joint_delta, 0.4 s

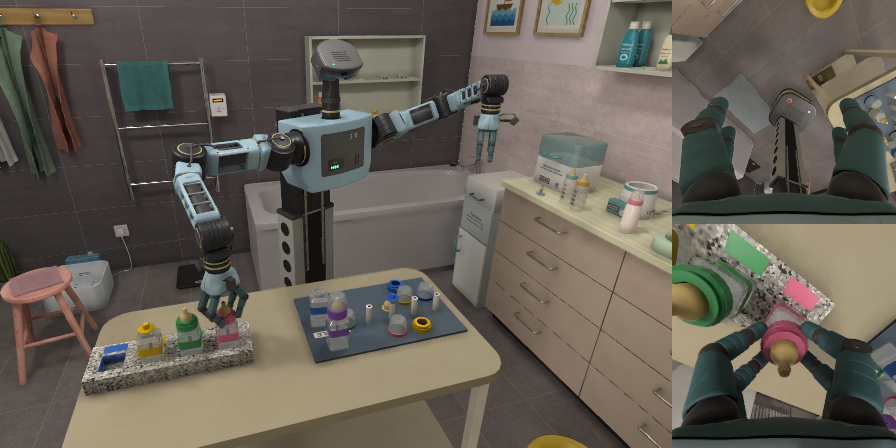R joints 60 101 -77 90 -84 73 71, 335 -592 120, 0 0 -100, -15 99 0, 33, tips 18 -24 131, 19 24 130, -19 25 131, -19 -24 131. L joints 130 70 -106 99 -73 110 -29, 428 364 369, 0 0 -100, 52 -86 0, 112, tips 19 66 131, 19 -66 131, -19 -66 131, -19 66 131. Torso joints 721. Base. Camera 1148 -941 757, -68 60 -42, 66 75 0

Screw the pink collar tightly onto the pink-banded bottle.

R498501502500501501571485t500508498i501489497m501488497r501511497 B500500500
